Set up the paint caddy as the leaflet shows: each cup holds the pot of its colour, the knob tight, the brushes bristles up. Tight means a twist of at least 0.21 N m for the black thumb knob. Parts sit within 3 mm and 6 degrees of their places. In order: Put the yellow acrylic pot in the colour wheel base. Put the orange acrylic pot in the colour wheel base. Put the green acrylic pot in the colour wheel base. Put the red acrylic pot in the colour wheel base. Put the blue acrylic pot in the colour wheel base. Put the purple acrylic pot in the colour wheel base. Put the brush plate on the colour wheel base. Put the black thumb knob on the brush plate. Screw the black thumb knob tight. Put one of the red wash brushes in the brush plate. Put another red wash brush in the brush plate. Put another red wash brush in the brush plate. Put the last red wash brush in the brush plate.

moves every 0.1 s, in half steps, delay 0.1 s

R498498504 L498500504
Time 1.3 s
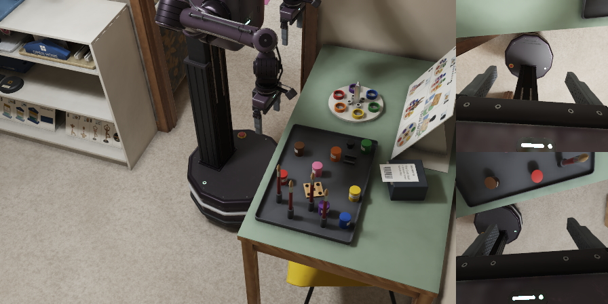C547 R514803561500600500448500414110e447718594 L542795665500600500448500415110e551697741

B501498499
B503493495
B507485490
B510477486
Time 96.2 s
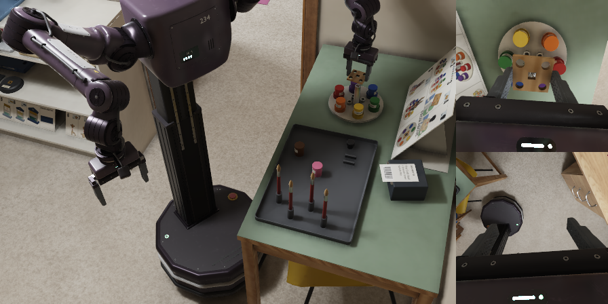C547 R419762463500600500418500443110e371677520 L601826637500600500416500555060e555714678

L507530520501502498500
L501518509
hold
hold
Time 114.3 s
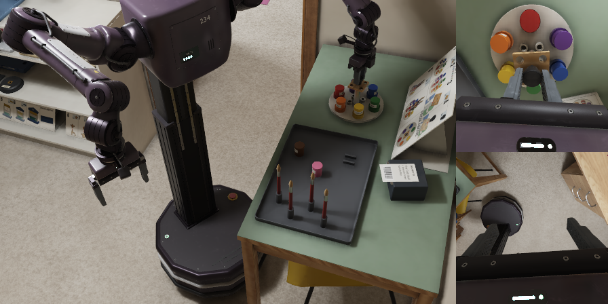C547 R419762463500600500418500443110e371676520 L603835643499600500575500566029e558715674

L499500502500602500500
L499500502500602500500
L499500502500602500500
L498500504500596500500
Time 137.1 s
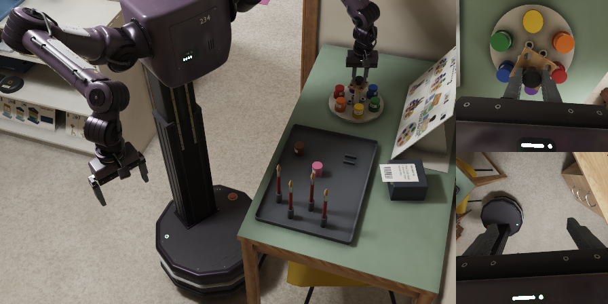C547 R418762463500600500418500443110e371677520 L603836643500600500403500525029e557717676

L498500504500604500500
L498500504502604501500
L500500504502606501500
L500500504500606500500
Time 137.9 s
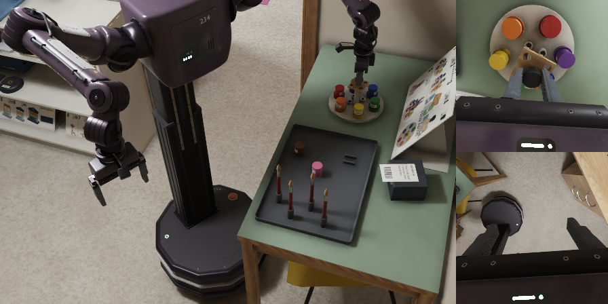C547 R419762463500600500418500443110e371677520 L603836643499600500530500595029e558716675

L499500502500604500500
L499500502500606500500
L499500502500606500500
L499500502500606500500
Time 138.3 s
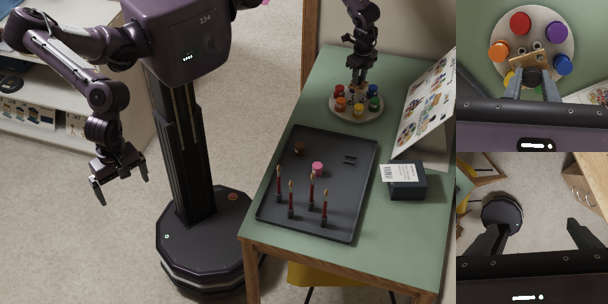C547 R419762463500600500418500443110e371677520 L603836643499600500585500553029e559715674

L499500502500606500500
L497500501500606500500
L497500501500598500500e499502502
L497500501500560500500
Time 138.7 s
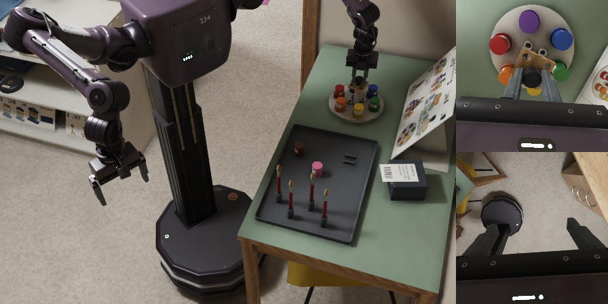C547 R419762463500600500418500443110e371677520 L604836643500600501594500467029e559714673

L497500501500522500500
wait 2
L497500501500500500510
L497500501500500500509
hold
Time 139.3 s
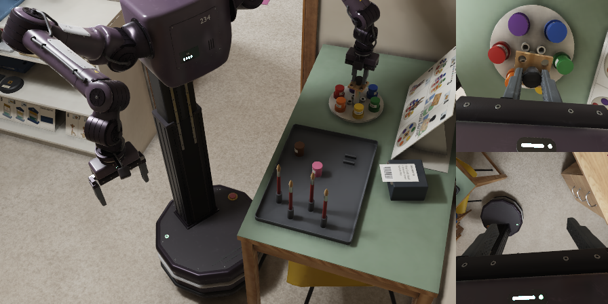C547 R419762463500600500418500443110e371677520 L604836643500600501587500450029e559714673

hold
hold
hold
L498498499500492500500
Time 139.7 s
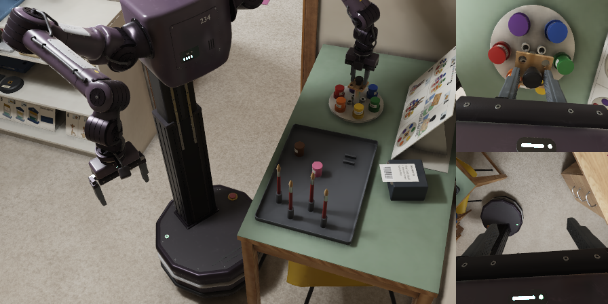C547 R419762463500600500418500443110e371677520 L603837643500600501587500450038e559714673

L498498499500454500500
L497498501498416499500
L497498501498400499500
L497498501500396500500
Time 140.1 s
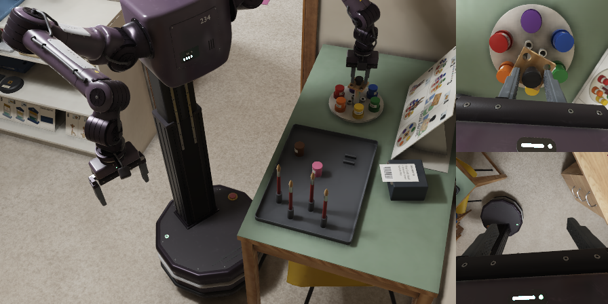C547 R419762463500600500418500443110e371677520 L603837643500600500600500491038e559714673

L497498501500396500500
L497498501500396500500
L497498501500396500500
L497498501500396500500
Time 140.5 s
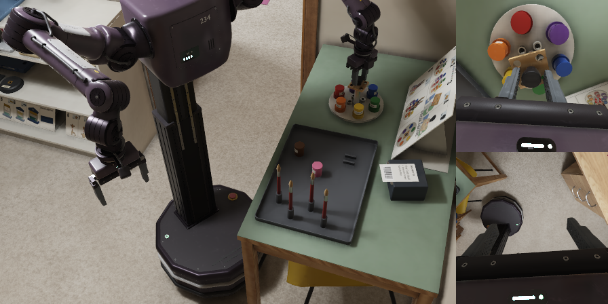C547 R419762463500600500418500443110e371676520 L604837643499600500576501565038e559715674

L497498501501396498500
L497498501501396498500
L497498501500394500500
L498498499500394500500
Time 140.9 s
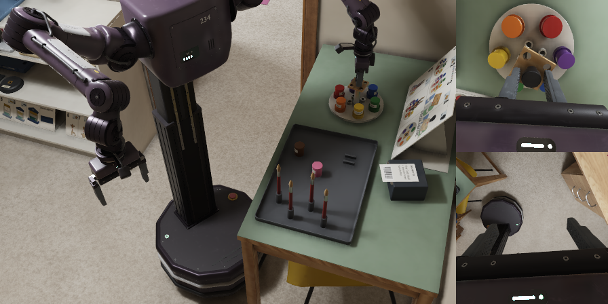C547 R419762463500600500418500443110e371677520 L603837643500600500506500600038e558715674

L498498499500396500500e498514506
L497498501500396500500
L497498501500396500500
L497500503500396500500
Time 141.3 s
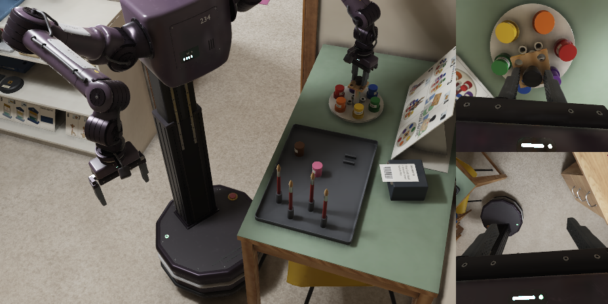C547 R419762463500600500418500443110e371676520 L604837643500600500440500580038e558717675

L498498499500396500500
L497498501500396500500
L497498501500396500500
L497498501500396500500
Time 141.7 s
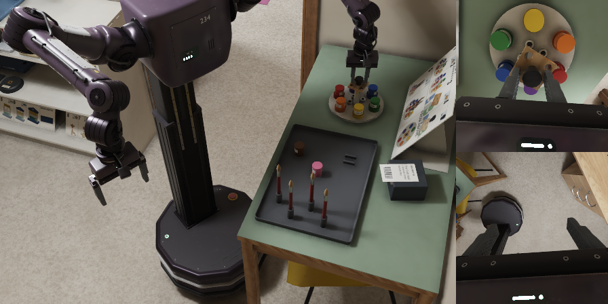C547 R419762463500600500418500443110e371676520 L603837643500600500401500513038e557717676

L497498501500396500500
L497498501500396500500
L497498501500396500500
L497498501500396500500
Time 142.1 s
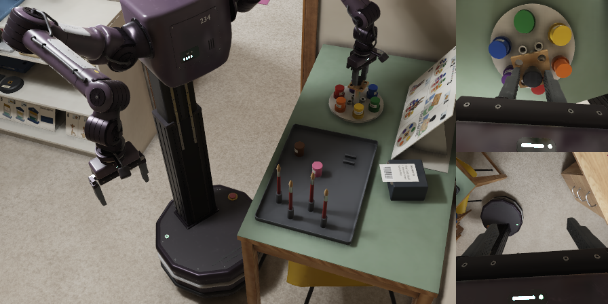C547 R419762463500600500418500443110e371676520 L604837643500600500428500431038e557718676

L497498501500396500500
L497498501500396500500e498512504
L497498501500396500500
L498498499500402500500
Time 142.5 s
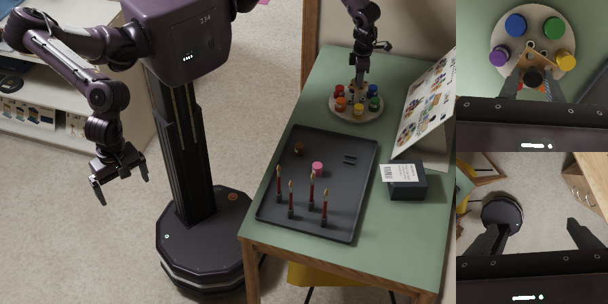C547 R419762463500600500418500443110e371677520 L603837643500600500500500400038e557719677

L497500501500440500500
L497498501500480500500
L497498501
L498498499500500500495
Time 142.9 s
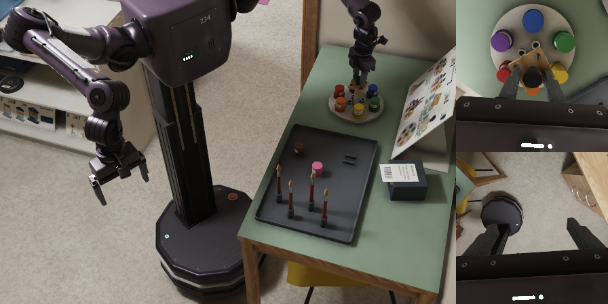C547 R419762463500600500418500443110e371677520 L603837643500600500536501407038e557720677

hold
hold
hold
L497498501500500500495
hold
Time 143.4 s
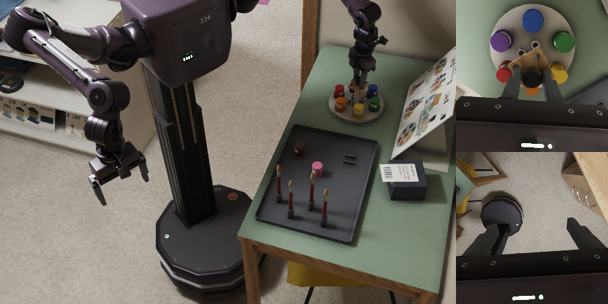C547 R419762463500600500418500443110e371677520 L604837643500600500536501407030e557720677

L497498501500500500495
hold
L497498501500508500495
L497498501500546500500
L497498501500586500500
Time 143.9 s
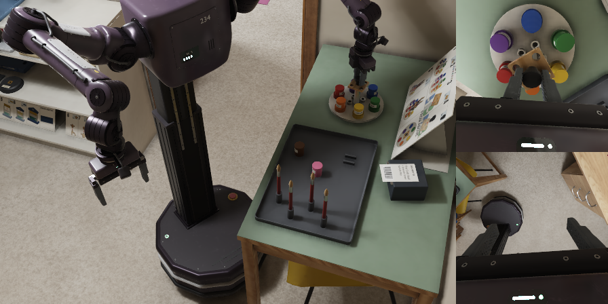C547 R419762463500600500418500443110e371677520 L604837643500600500529501404029e557720677

L497498501500602500500
L497498501498606499500
L497498503498606499500
L497498503500606500500
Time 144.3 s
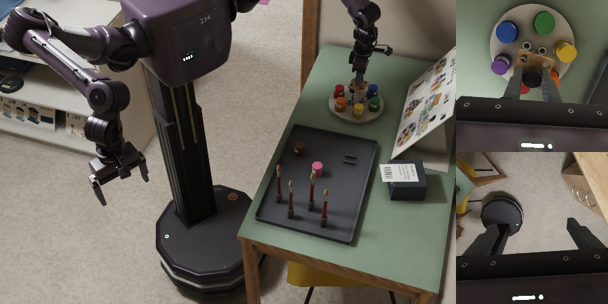C547 R419762463500600500418500443110e371677520 L604837643500600500454500411029e557719676

L497498503500606500500
L497498503500606500500
L498498504500606500500e503506497
L498500504500606500500
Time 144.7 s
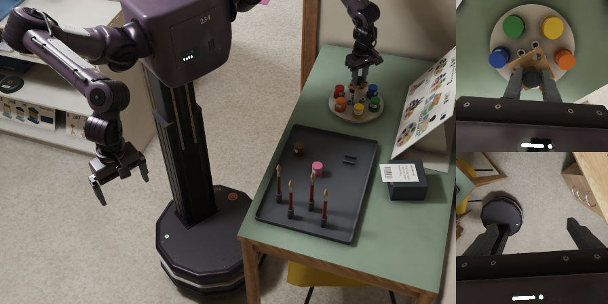C547 R419762463500600500418500443110e371677520 L603837643500600500404500473029e557717676

L498500504500606500500
L498500504500606500500
L498500504502606501500
L498500504502608501500
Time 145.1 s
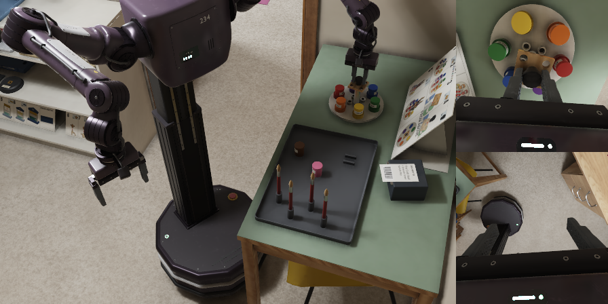C547 R418762463500600500418500443110e371676520 L603837643500600500414500551029e558717676

L498500504500608500500
L498500504500606500500
L499500502500606500500
L499500502500606500500
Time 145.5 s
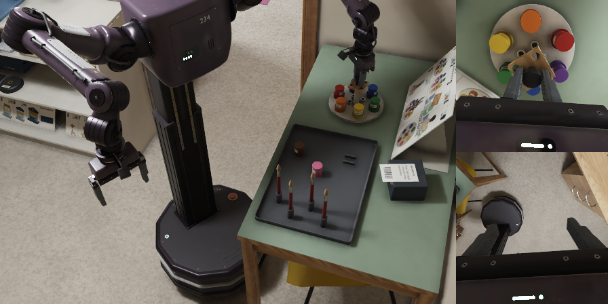C547 R419762463500600500418500443110e371676520 L603837643500600500469500595029e558716675

L499500502500606500500e503508497
L499500502500606500500
L499500502500606500500
L499500502500606500500
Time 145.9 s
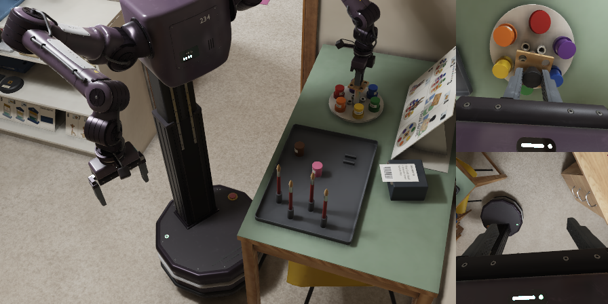C547 R419762463500600500418500443110e371676520 L603837643500600500556500583029e558716674

L499500502500608500500
L499500502500602500500
L497500501500564500500
hold
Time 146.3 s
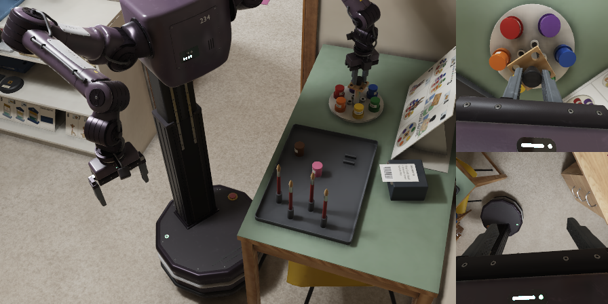C547 R419762463500600500418500443110e371676520 L603837643499600500597500524029e559715673

L499500502500506500500
hold
hold
L498500504500502500510
hold
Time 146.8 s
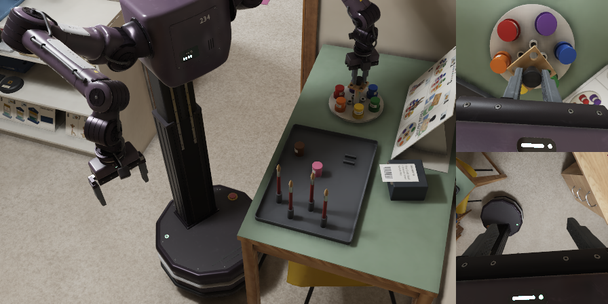C547 R419762463500600500418500443110e371676520 L603837643499600500598501519029e559715673

hold
hold
hold
L498498499
hold
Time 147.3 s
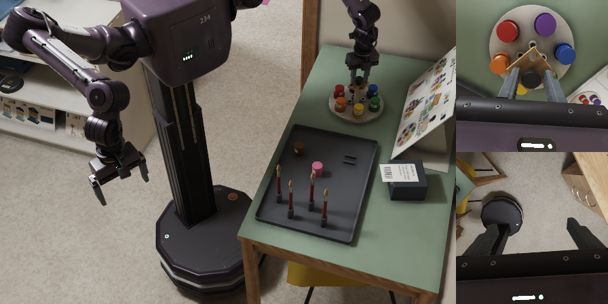C547 R419762463500600500418500443110e371676520 L604837643499600500598501519039e559715673

hold
hold
hold
L497482501
L496462500
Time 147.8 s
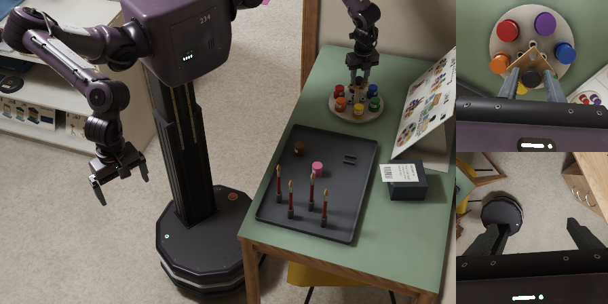C547 R419762463500600500418500443110e371676520 L603837643499600501598501519039e559715673

L494444498500494500500
L489432491500488500500
L480430481501480498500
L470436468500470500500e478482517
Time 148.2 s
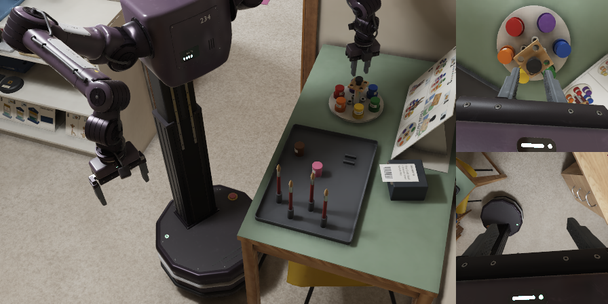C547 R419762463500600500418500443110e371676520 L602824641500600500597500525039e556709676

L463454459500464500500
L461476453502462501500
L458496450502462501500
L453512446500462500500
